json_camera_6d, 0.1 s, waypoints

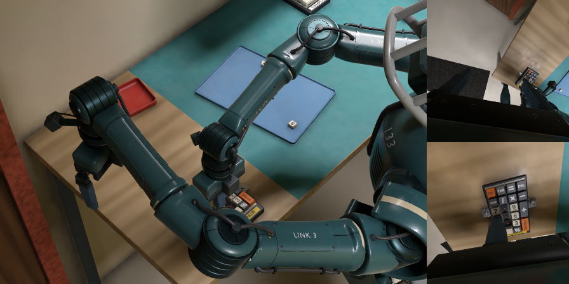R 13 130 1548, 1 62 78, 71 -56 43, 0. L -184 65 1276, 2 62 78, 48 -69 54, 110. Base. Camera 1340, -2 -62 -78
{"right": {"position": [0.013, 0.130, 1.548], "rotation": [-0.707, -0.546, 0.449, 0.707, -0.559, 0.434], "gripper": 0.000}, "left": {"position": [-0.184, 0.065, 1.276], "rotation": [-0.877, -0.365, 0.312, 0.480, -0.691, 0.541], "gripper": 0.110}, "base": [0.000, 0.000, 0.000]}

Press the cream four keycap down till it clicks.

{"right": {"position": [0.013, 0.136, 1.556], "rotation": [-0.712, -0.540, 0.449, 0.702, -0.566, 0.433], "gripper": 0.000}, "left": {"position": [-0.184, 0.066, 1.277], "rotation": [-0.877, -0.365, 0.312, 0.480, -0.691, 0.541], "gripper": 0.110}, "base": [0.000, 0.000, 0.000]}
